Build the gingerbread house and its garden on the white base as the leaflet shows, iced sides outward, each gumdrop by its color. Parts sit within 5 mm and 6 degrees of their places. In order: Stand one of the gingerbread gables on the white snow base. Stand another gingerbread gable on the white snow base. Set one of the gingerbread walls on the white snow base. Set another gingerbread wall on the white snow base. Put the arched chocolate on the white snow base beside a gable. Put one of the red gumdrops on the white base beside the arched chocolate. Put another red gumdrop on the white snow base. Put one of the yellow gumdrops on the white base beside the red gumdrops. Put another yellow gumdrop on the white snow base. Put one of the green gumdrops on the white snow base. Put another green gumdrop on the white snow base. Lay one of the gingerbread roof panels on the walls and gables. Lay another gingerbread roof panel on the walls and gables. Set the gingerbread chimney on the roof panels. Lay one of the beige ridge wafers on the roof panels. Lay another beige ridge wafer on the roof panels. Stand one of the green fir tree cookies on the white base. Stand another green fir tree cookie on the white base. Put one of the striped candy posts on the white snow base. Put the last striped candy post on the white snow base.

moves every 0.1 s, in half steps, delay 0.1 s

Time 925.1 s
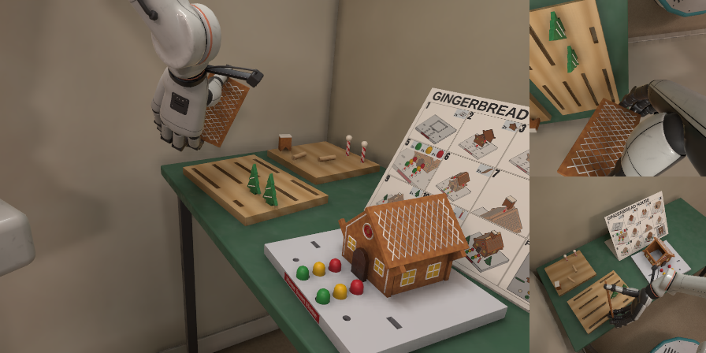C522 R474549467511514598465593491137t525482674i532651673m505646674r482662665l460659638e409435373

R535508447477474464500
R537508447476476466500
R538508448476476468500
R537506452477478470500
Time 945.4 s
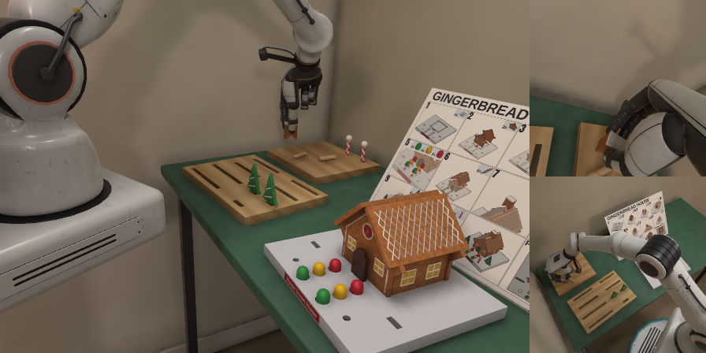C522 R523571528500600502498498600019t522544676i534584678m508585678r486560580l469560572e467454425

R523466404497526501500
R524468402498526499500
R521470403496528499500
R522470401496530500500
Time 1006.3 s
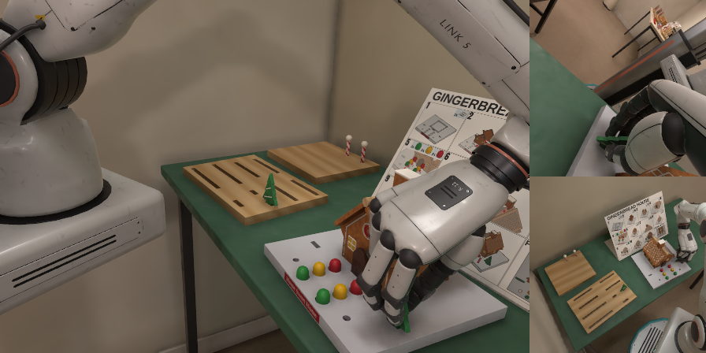C522 R548588358489597522408498462007t521552676i534580678m509580678r486560580l469560573e497469372

Rt500496500i500505500m500505500r500500501l500500501
Rt500495500i500506500m500505500r500499502l500500504
Rt501496500m500504500r500498508l501497507
Rr500498506l502495506
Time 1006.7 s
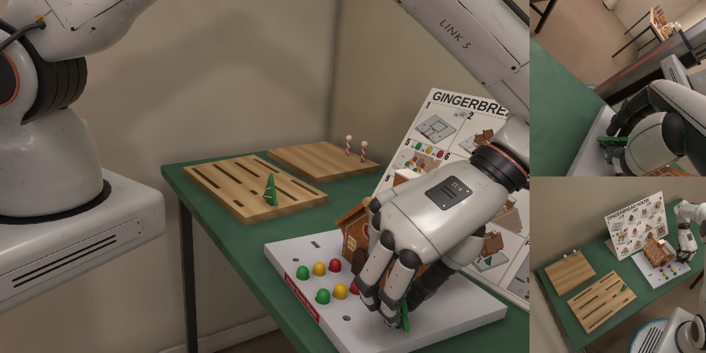C522 R548588358489597521408498462017t521547676i534586678m509586678r486558583l469559576e497469372

Rl501497506
R497486501r500500503l501498504
R497470501r500500503l500501504
R499448502l501500503
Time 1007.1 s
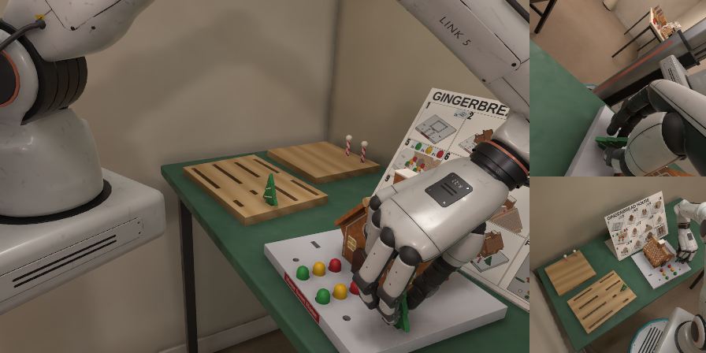C522 R548586358489597522408498462019t521547676i534587678m509586678r486557588l470555582e497468372

R497430501r499500503
R493414512r499500503
R485408529r500500503
R475414548r500500502
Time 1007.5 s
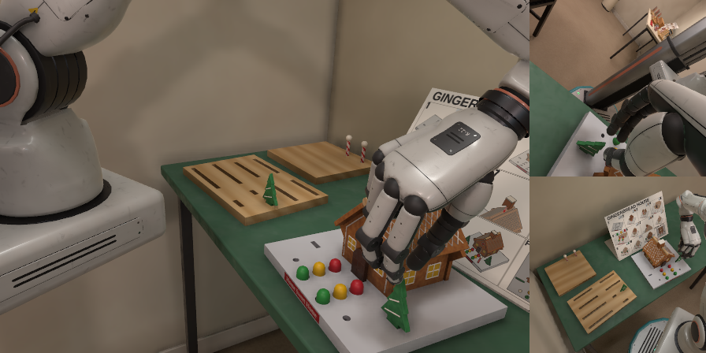C522 R546567360490597522408499462019t521547676i534587678m509586678r486557592l470555585e489459374

R467426567
R462444580
R458454589
R456464595500498500500
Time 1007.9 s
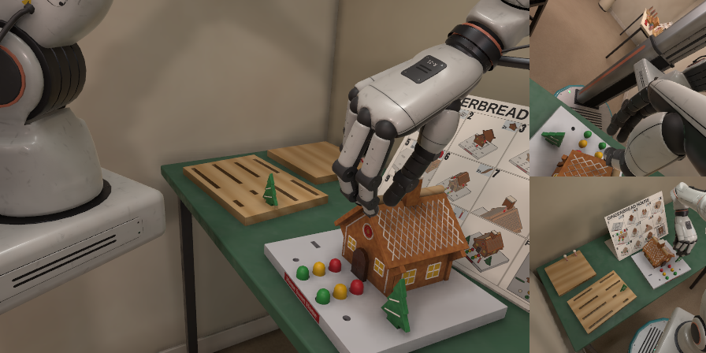C522 R539554377490597521408499462019t521547676i534587678m509586678r486557593l470555585e479449381

R455472598498496499500
R453480598494496498500
R453488598493494495500
R452496600493494495500
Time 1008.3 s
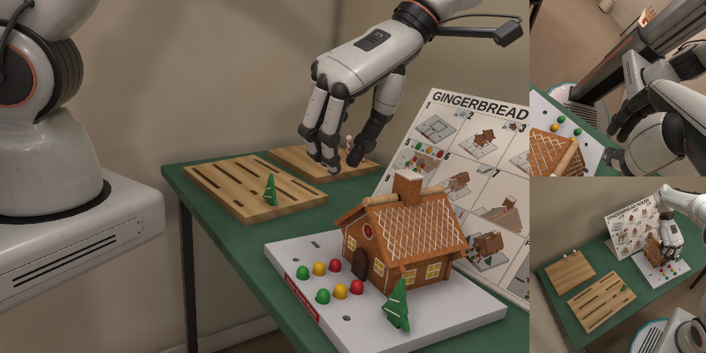C522 R530550395492598517409500459019t521547676i534587678m509586678r486557593l470555585e472444387

R454502600493492495500
R455510598494492493500
R454516600492492493500
R455524597491492495500
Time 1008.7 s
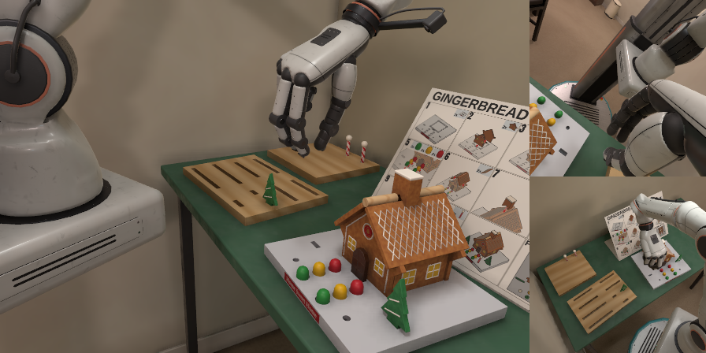C522 R519552419497600508412501453019t521547676i534587678m509586678r486557593l470555585e463441397

R458530595493492497500
R460538590494492498500
R463542582495492496500
R467546571
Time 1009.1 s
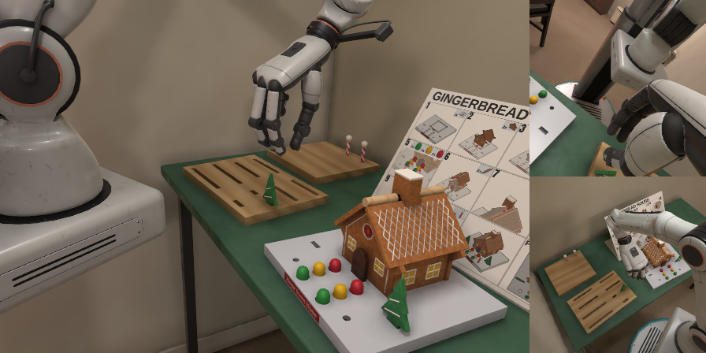C522 R511560438500600501415500448019t521547676i534587678m509586678r486557593l470555585e464444408

R474546559501498498500
R481542544
R486538531503498499500
R492532516
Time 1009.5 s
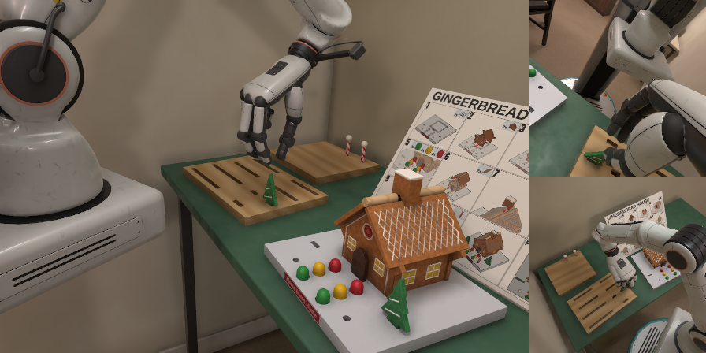C522 R506569449501600499415500447019t521547676i534587678m509586678r486557593l470555585e466448415

R496526505
R498514499
hold
hold
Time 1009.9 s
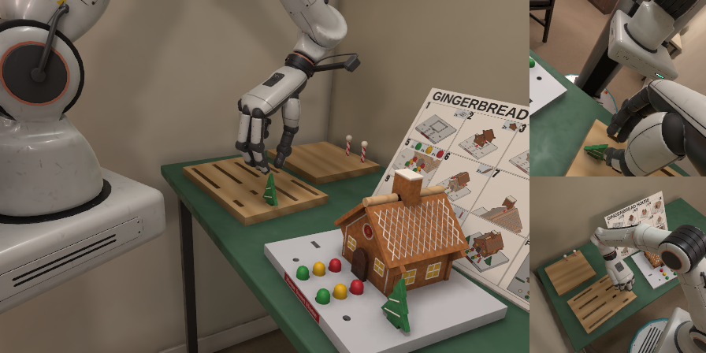C522 R506573450501600500416501446019t521547676i534587678m509586678r486557593l470555585e467449417

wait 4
R501498498
hold
hold
R500530496
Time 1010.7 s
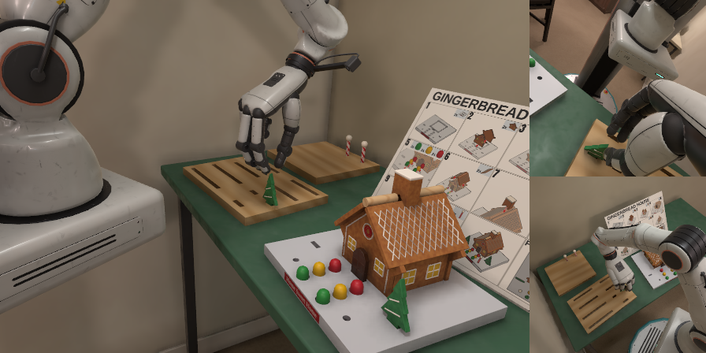C522 R506573450501600501416501446019t521547676i534587678m509586678r486557593l470555585e467449416

R501560496
R501566498
R499552497
R499536497502500501500
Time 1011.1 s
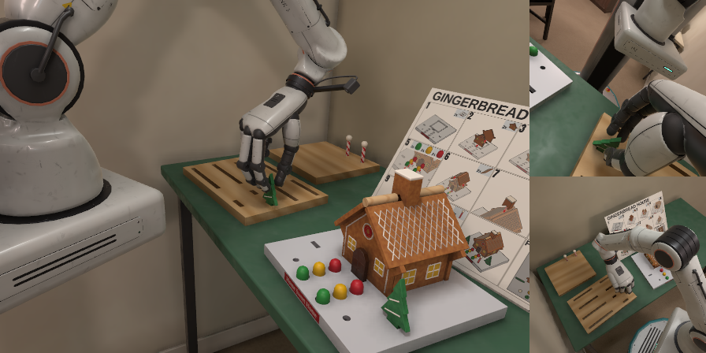C522 R507586450501600500416500446019t521547676i534587678m509586678r486557593l470555585e472455421

R499522497
R499510497
hold
hold
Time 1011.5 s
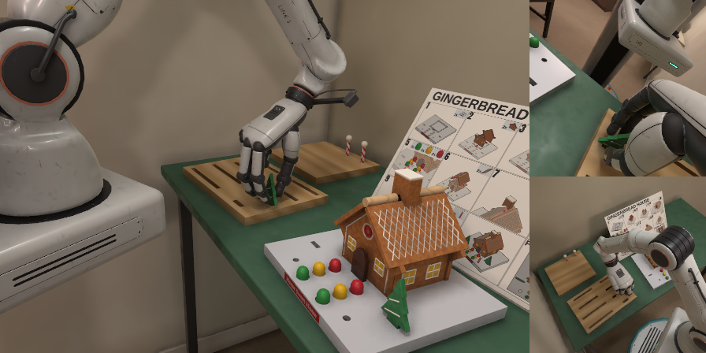C522 R506590449500600501415500447019t521547676i534587678m509586678r486557593l470555585e473456421

hold
R500498500t500502500i500497500m500498500
Rt500504500i500495500m500496500
Rt500504500i500495500m500496500
Rt500504500i500495500m500495500
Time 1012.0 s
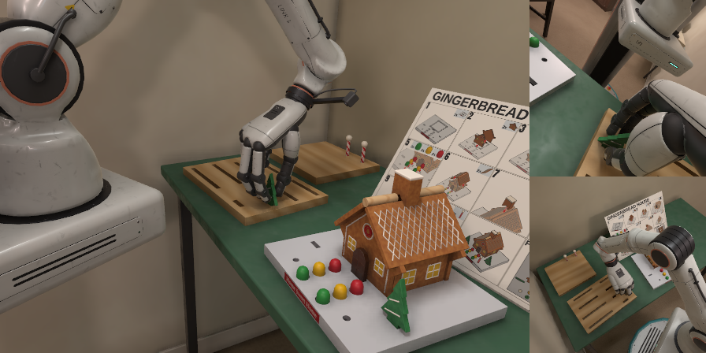C522 R507589450500600501416501447013t522549676i534583678m509583678r486557593l470555585e473456421

Rt500504500i500495500m500495500
Ri500495500m500495500
Rt500499500i500494500m500495500
Rt500503499i499498499m500499499
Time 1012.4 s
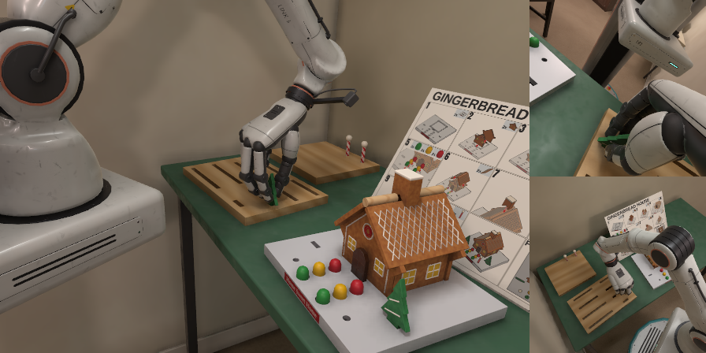C522 R506589450500600501416501447006t522552677i534578679m509579678r486557593l470555585e473456421

Rt501510497i499497498m500498498r500501497l500501497
Rt501517494i499496497m499497497r500500496l501500496
Rm499495497r500500496l501501496
Rt501514496i498493498m499493497r500500496l501501496
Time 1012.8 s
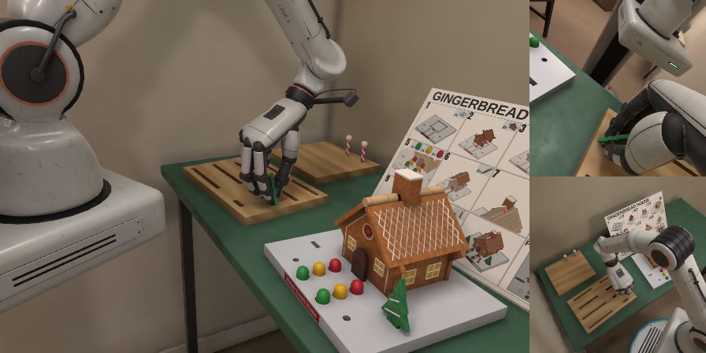C522 R506589450500600501416501447003t522554676i534578678m509579677r486557590l470556582e473456421

Rt501512496r500500496l501501496
Rr500501496
Ri499492497r500501496l500501497
R499496497r500501496l500501497
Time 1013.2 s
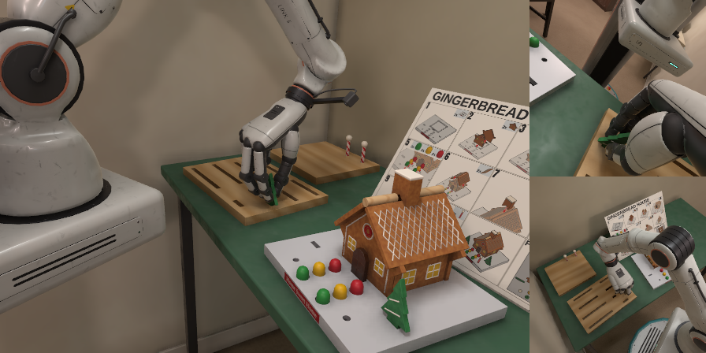C522 R506589450500600501415501447003t521554676i533578678m508578677r486558585l470557577e473456421

R499482497
R499464497t502514496r499501497l500501497
R503446491
R510438480497502501500
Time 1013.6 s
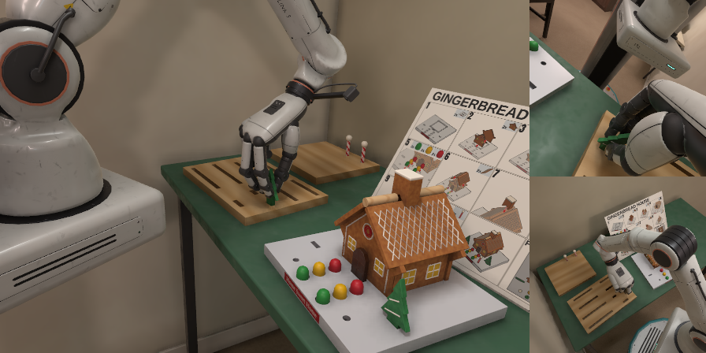C522 R507584449500600501416501446003t521553676i534577678m508578677r486559581l469558574e470453419

R525446452497506501500r500502499l500501499
R538462422497510501500
R545480403497512503500
R545492402497512503500
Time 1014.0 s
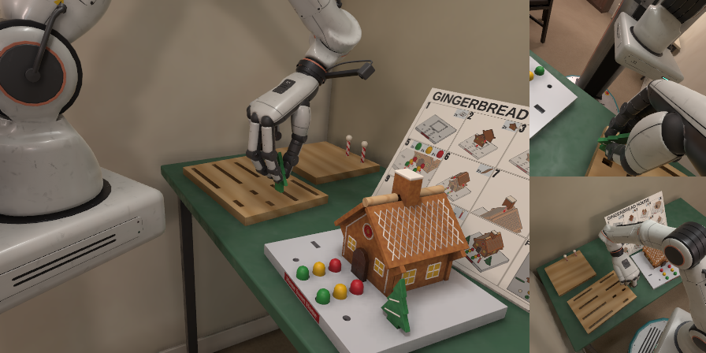C522 R513574437500600500413500451003t521554676i534577678m508578677r486560580l469560573e471449410

R545500403497512503500
R541506408497510501500
R536516420497510501500
R530522432497508501500
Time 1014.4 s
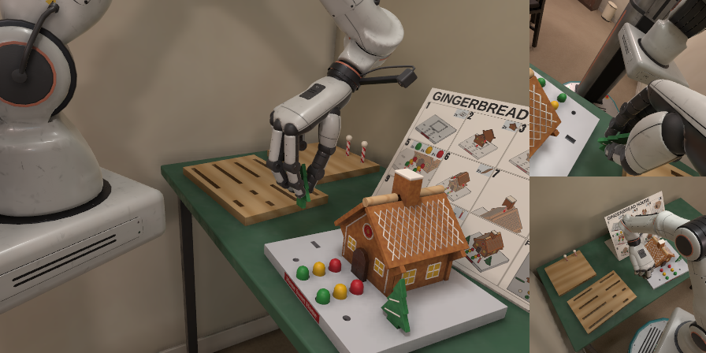C522 R523574417497600500409498458003t521554676i534577678m508578677r486560580l469560573e477450402

R521530450498506499500
R513534466499504497500
R504532484
R500524496
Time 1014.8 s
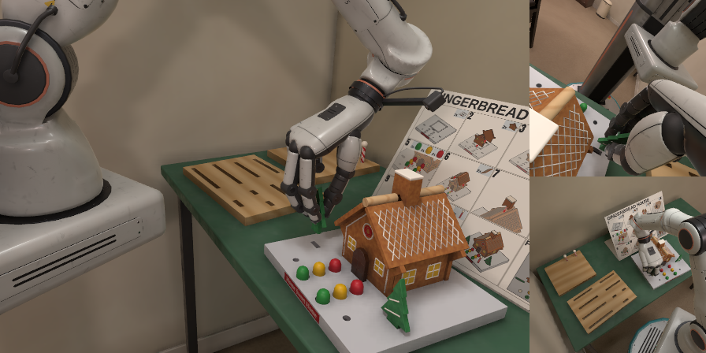C522 R527581407497600500407497463003t521554676i534577678m508578677r486560580l469560573e482453399

R498512499500500500500
hold
hold
hold
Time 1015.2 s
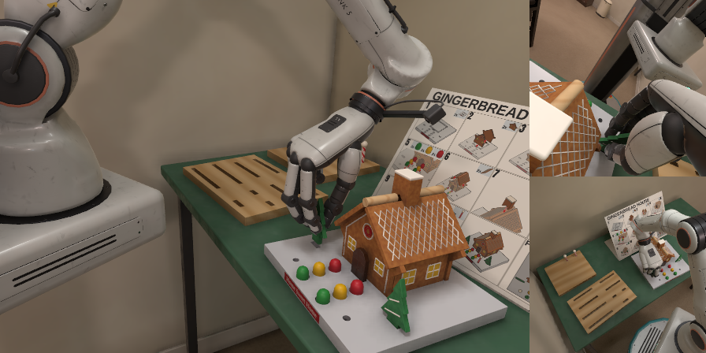C522 R527584407497600500407497463003t521554676i534577678m508578677r486560580l469560573e482454400

R496502499
R496504500
R496508500
R498508499
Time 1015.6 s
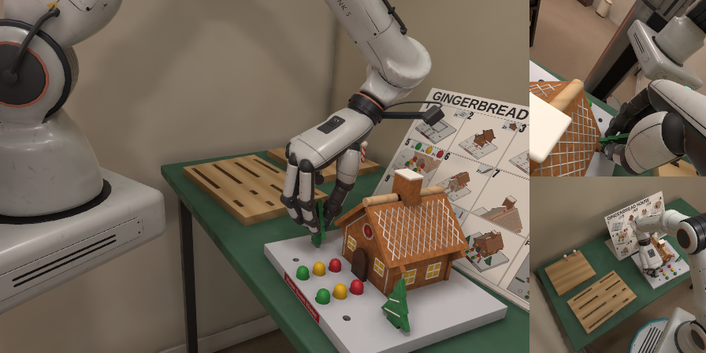C522 R526585407497600500407497463003t521554676i534577678m508578677r486560580l469560573e483454400

R498508499
R498508499
R498510499
R498510499
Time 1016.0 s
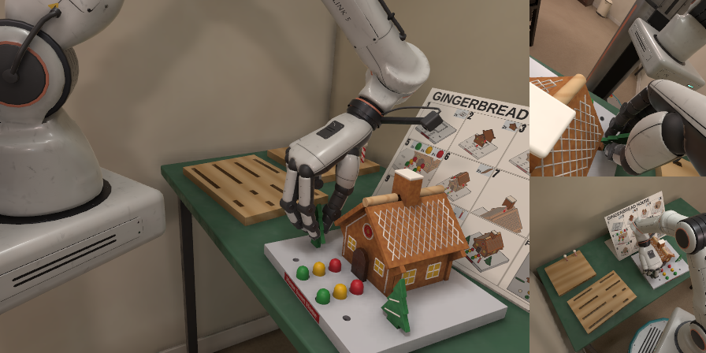C522 R526587407497600500407497463003t521554676i534577678m508578677r486560580l469560573e484455400

R498508499
R498508499
hold
hold
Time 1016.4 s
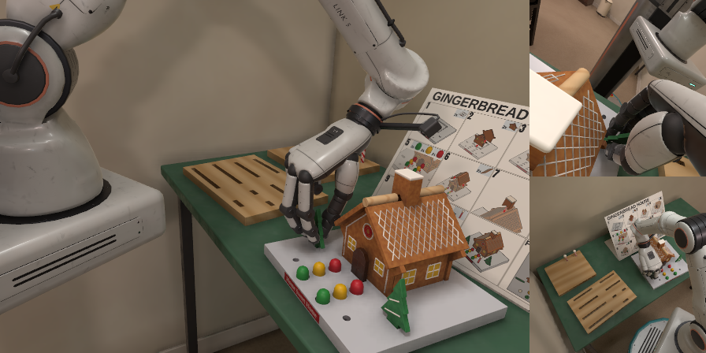C522 R526589407497600500407497463003t521554676i534577678m508578677r486560580l469560573e485456400

hold
Rt501510497i498494498m500495498
Rt500503499i499498499m500498499
Rt500499500i500501500m500501500
Rt500499500
Rt500498500i500502500m500502500
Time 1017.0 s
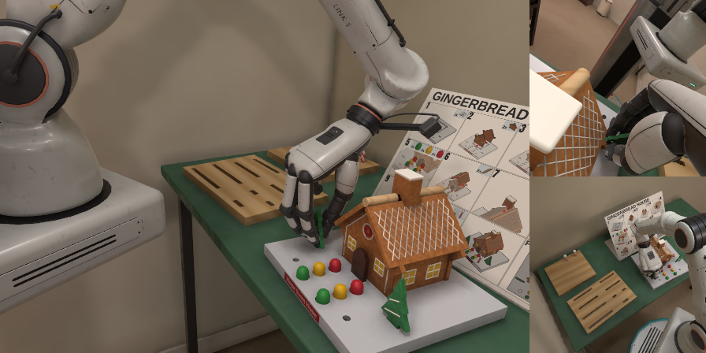C522 R526589407497600500407497463007t521552676i534579678m509580678r486560580l469560573e485456400

Rt500498500i500502500m500503500
Rt500495500i500507500m500506500r500499502l500499502
Rr500498506l500500504
Ri500505500m500504500r500498505l500498505
Rr500498509l501497508
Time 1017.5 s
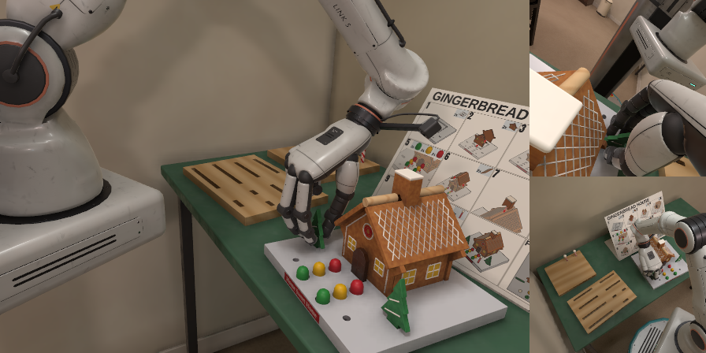C522 R526589407497600500407497463016t521547676i534585678m509585678r486559582l468559574e485456400

R500496500
R500486500r500499506l501500504
R498472499r500500503l501500502
R498454499r500500502l501500502
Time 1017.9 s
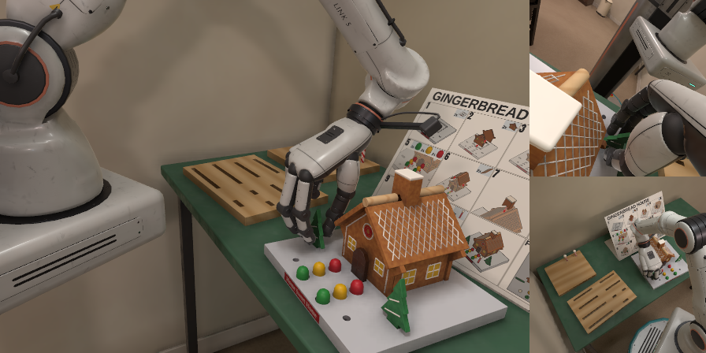C522 R527587407497600500407497463019t521547676i534586678m509587678r486557592l469556582e483455400

R498442499
R499440497499500497500r500500501l500499501
R498444499497500497500
R497450501
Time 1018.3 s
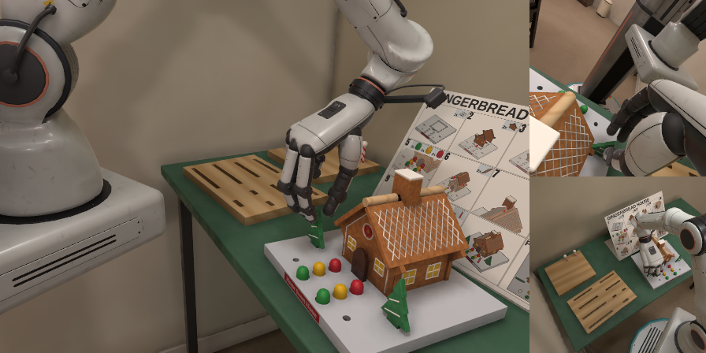C522 R527575407498600500407499463019t521546676i534586678m509587678r486557594l470556584e477449398

R498458499
R499468497499500502500
R499480497500498504500
R500490500
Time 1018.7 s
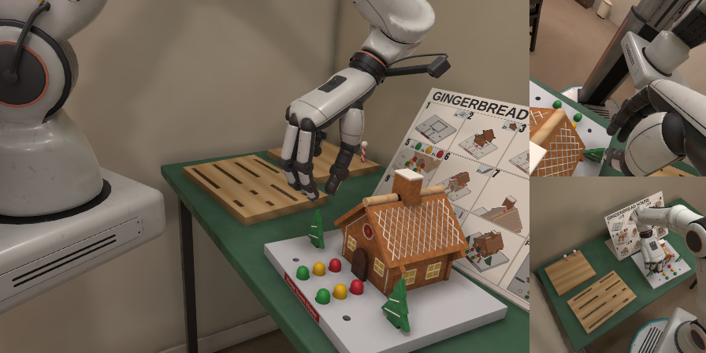C522 R526567407498600499407498462019t521546676i534586678m509587678r486557594l469555584e474447397

hold
R498500499500500500500
hold
hold
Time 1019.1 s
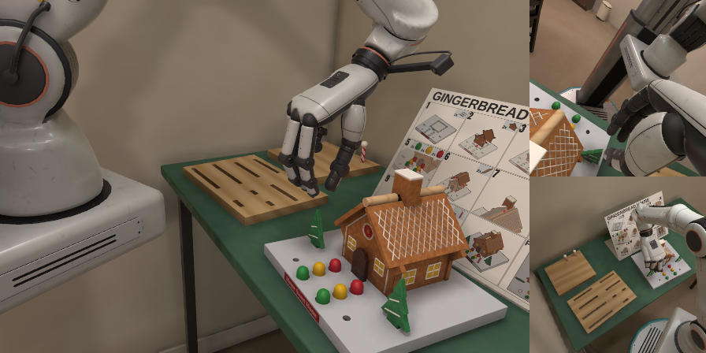C522 R526566407497600500408497462019t521546676i534586678m509587678r486557594l469555584e474447397

R498498499t500493502i500509503m500496497
Rt500475504i498530504m499481479
Rt500454502i495547502m499475454
Rt500449498i490548496m499483442
Rt501462495i491532494m501495458
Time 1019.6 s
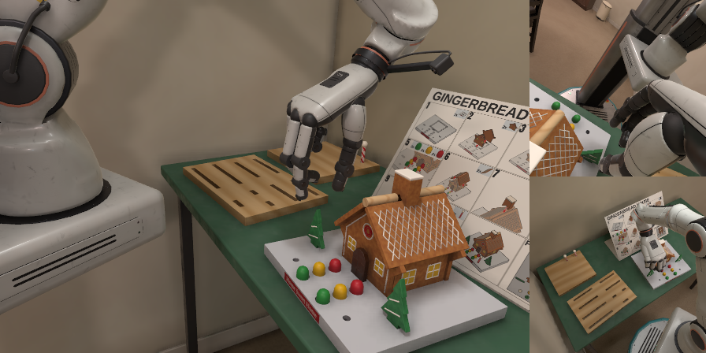C522 R526566407497600500408497462061t521512680i531626682m507563642r486557594l469555584e474447397

Rt500481496i493515495m501499479
Rt500493498m501499491
Rm501500493
Rt500502501i499497501
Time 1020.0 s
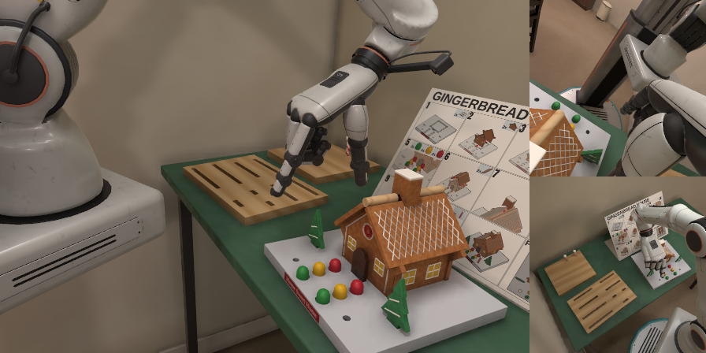C522 R526566407497600500408497462097t521485675i522646677m508561609r486557594l469555584e474447397

R497498507500494500500t500508502i500491501m500501498
R494496521500484500500t500513501i500488500
R491492541500474500500t500513501i500491500
R488490562501466498500i500496498
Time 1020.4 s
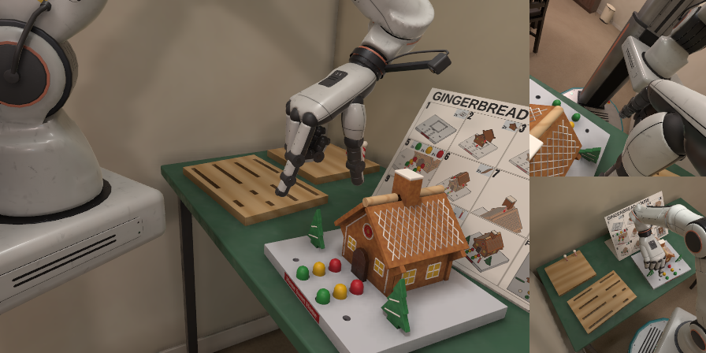C522 R526566410497600500411497454083t521493677i522633680m509562605r486557594l469555584e473447400

R488490577501458498500i500494499
R488490583500454500500t500502498i500490500
R492492585500452500500t500508499i500489500
R493492581500452500500t500510500i500488500
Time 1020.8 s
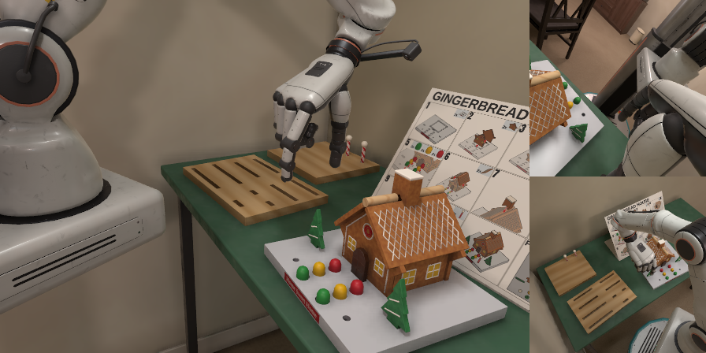C522 R523564427498600499431497428070t522501677i522624678m509562605r486557594l469555584e469447410

R496492580502450501500t500511500i500489500
R499494577502452501500t500511500i500489500
R502496575500452500500t500510500i500488500
R502496573500450500500t500510500i500488500
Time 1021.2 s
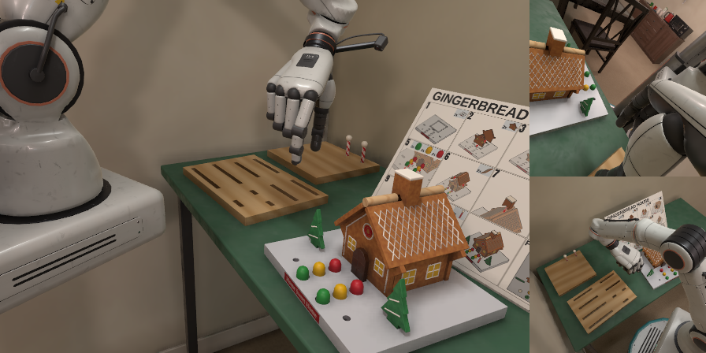C522 R523562445497600498462497408049t522515677i522610678m509562605r486557594l469555584e465450419

R503496572501450503500t500510500i500487500
R505494568501452503500t500510500i500494500
R507496567500452500500t500510500i500495500
R510498566500452500500t500511500
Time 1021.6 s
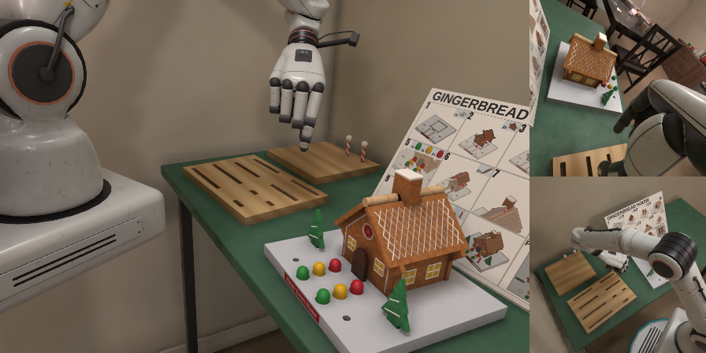C522 R524562461496600496500496400031t522527677i522598678m509562605r486557594l469555584e462452426

R512498566501450503500t500501499i500495499
R512500564501450503500t500505499i500491498m500500497r500501498l501501498
R513500562502452501500t499503500i499500500m500500501r499500500l501500500
R514500565502450501500t500504500i500498500m500500501
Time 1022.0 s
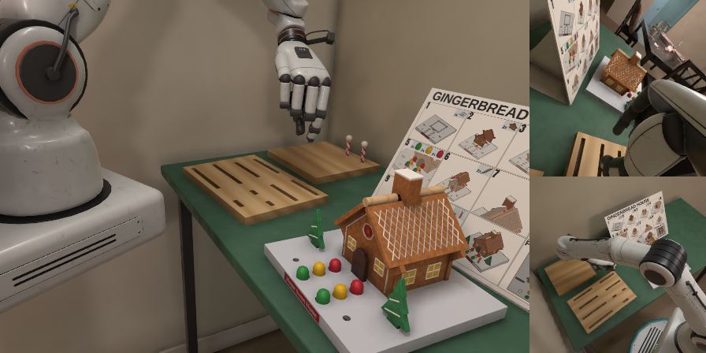C522 R526562476496600493537495407021t522534676i522591677m509562604r486557593l470556583e459455432

R517500562499450502500t500508499i500494499m500500498r500500497l500500498
R520502561499452502500t500499500i500501500m500500501r500500501l500500501
R523502560501452503500t500500501i499504500m500500501r500500501l500500501
R524502560503452503500t500498501i499506501
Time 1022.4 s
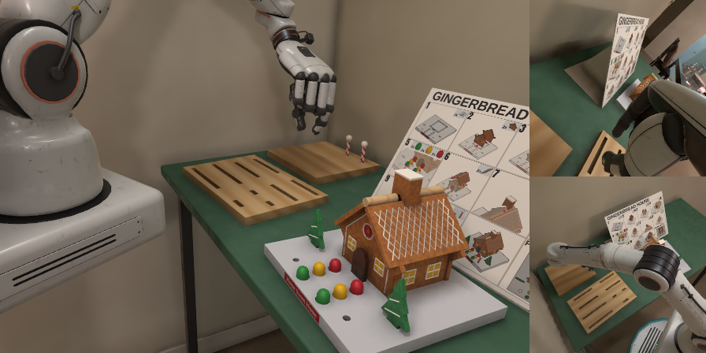C522 R530563490497599490569495428016t521539676i522591677m509561604r486557593l470555584e458457436

R525504558501450503500
R527504559502450501500
R529504560502450501500
R533506559502452501500
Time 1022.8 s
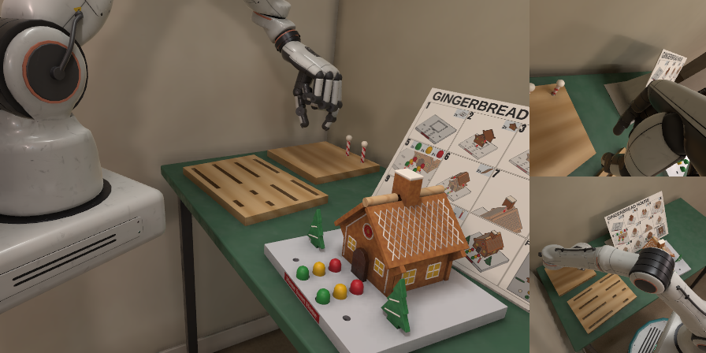C522 R536564503498599488591497459019t521538677i522595678m509562605r486557594l469555585e458459438

R536508558503452503500
R538510557503450503500
R545510557504450501500
R547512556504452500500
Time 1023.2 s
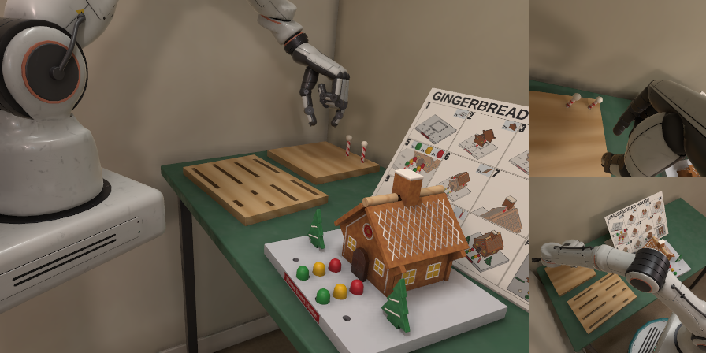C522 R544566517500599486600499496019t521538677i522595678m509562605r486557594l469555585e461463440

R551514553504454500500
R552514549504456501500
R553514541504460501500m499500500
R549514533504466500500i500501500
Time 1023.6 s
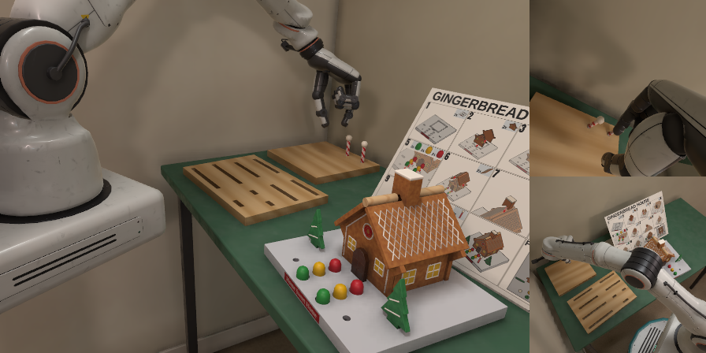C522 R553569528503599486596501527019t521538677i522595678m509562605r486557594l469555585e466469442

R543514527505472498500
R535514520504478500500
R524514509504488500500
R516514502i501500500
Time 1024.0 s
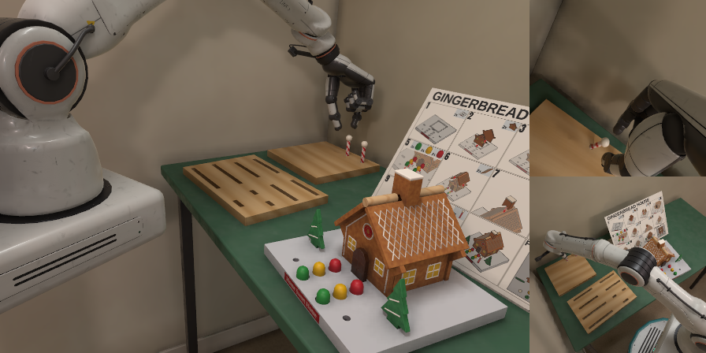C522 R563573536506599487587501549019t521538677i522595678m508562606r486557594l469555585e473478444

R507508498
hold
hold
hold
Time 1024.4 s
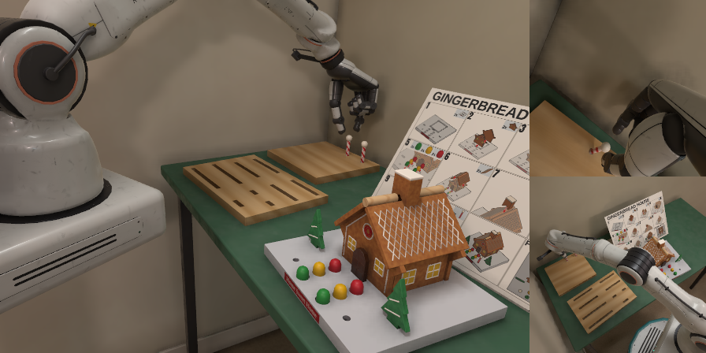C522 R564575536506599489587500549019t521538677i523595678m508562606r486557594l469555585e474478444

R500524496
R500548494
R502556494
R501544496
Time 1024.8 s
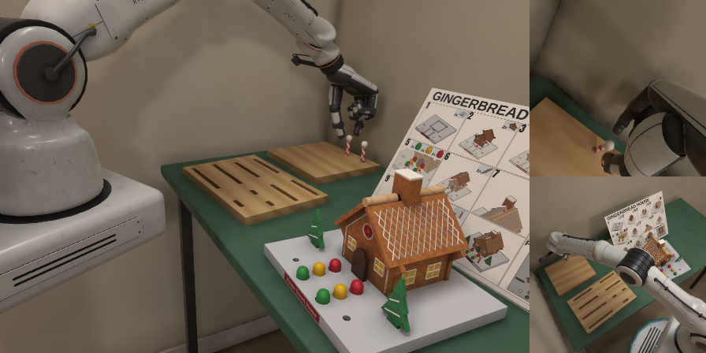C522 R564582535506599489587500549019t521538677i523595678m508562606r486557594l469555585e475482445

R499530497
R499518497i499500500
R501506498
hold
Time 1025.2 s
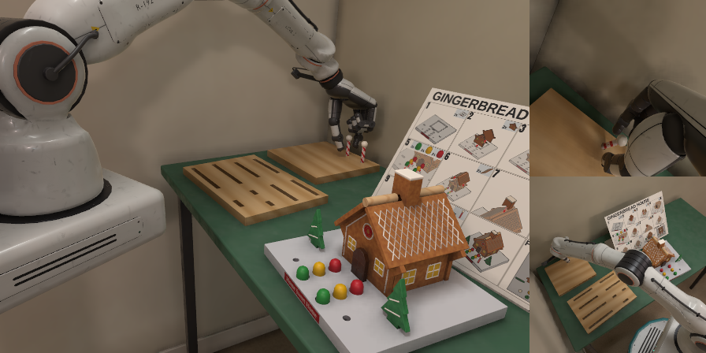C522 R564588535506599489587500549019t521538677i523595678m508562606r486557594l469555585e476484446

R499500497
hold
Rt500503500i500498500
Rt500505500i500495500
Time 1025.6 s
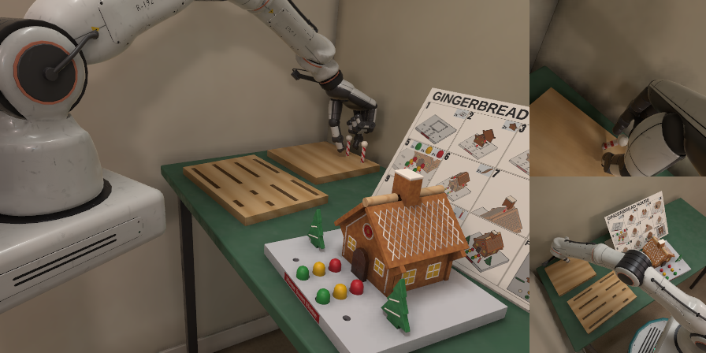C522 R564588535506599489587500549019t521538677i523595678m508562606r486557594l469555585e476484446

Rt500505500
Rt500505500i501495500
Rt500504500i501495500m499500500
Rt500504500i501495500
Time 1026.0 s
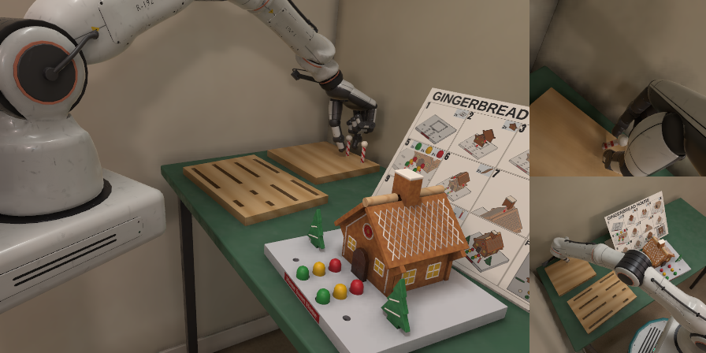C522 R564588535506599489587500549010t522544677i523589678m508562605r486557594l469555585e476484446

Rt500504500i500495500
Rt500504500i500495500
Rt499505500i500495500
Rt499505500i500494500
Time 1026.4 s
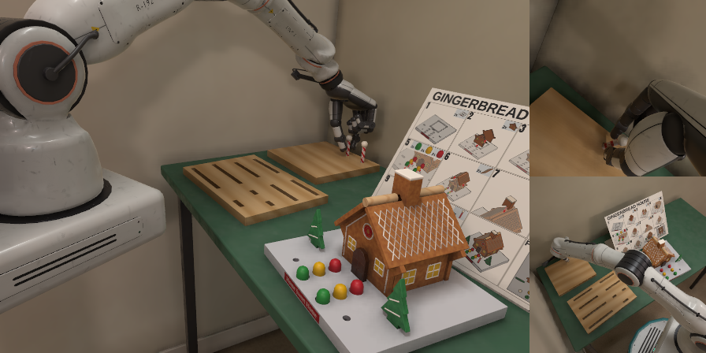C522 R564588535506599489587500549003t522548677i524584679m507561605r486557594l469555585e476484446

Rt499505500i500494500
Rt500501500i500498500m501500500
Rt501505498i500495498m501500499r500500499l501500499
R499498497t501510496i501491496m501500496r500500496l501500496
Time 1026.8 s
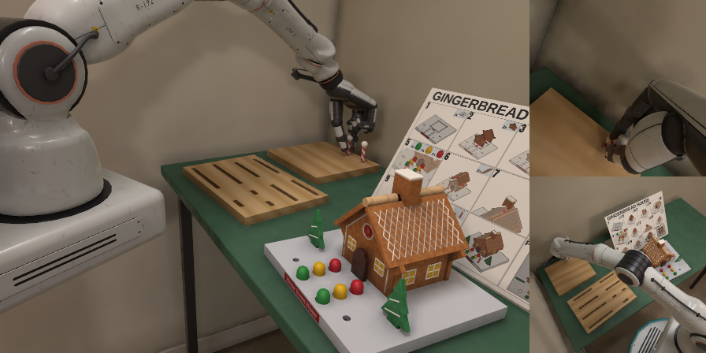C522 R564588535507599489587500549000t521552677i524580679m507561605r486557594l469555585e476484445

Rt502513495i501488495m501500495
Rt501512496m501500495r500500496l501501496
Ri501488496m501500495r500500496l501501496
Ri502488496m500500496r500501496
